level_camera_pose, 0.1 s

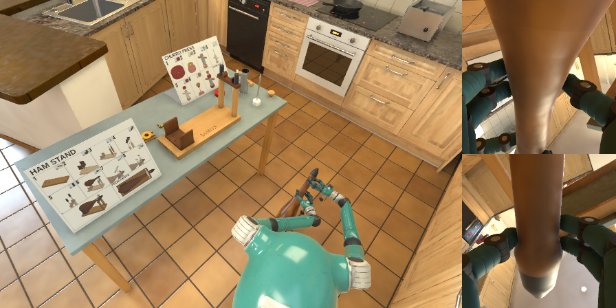R 583 1333 977, -73 -4 68, -60 -44 -67, 35, tips 0 -26 145, 12 25 146, -12 27 147. L 536 1431 944, -11 20 97, -93 -37 -3, 45, tips 0 29 145, 12 -35 147, -12 -32 147. Base. Camera 1788, 3 75 66, 100 -5 0
R646833494427496568440456433035t500500500i500500500m500500500 L634858486489520597407463497045t500500500i500500500m500500500 B500500500

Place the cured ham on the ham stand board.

R645833494427496568440456433020t500524491i500481494m500479494 L634858486489520597407463497067t500516500i500486499m500486499
